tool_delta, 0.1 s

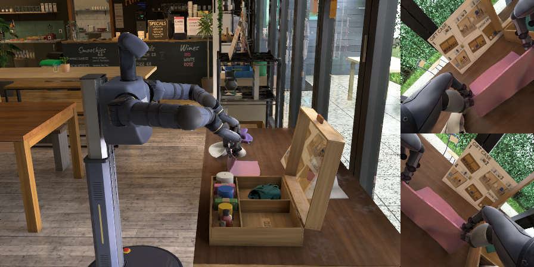R 134 617 1662, 7 100 1, 100 -7 6, 0, tips 15 37 125, 26 50 126, 8 51 127, -10 43 56, -22 42 51. L 147 616 1867, 7 100 -1, -98 7 18, 0, tips 15 -37 126, 25 -48 125, 6 -53 127, -10 -43 56, -22 -41 51. Base. Camera 743, 0 30 95, 100 2 0

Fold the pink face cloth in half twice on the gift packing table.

R497514506507500500500t502524491i495489496m497487493r500499500l500500500 L498481505494500502500t502474490i496510496m499513493r500500500l500500500 B500500500
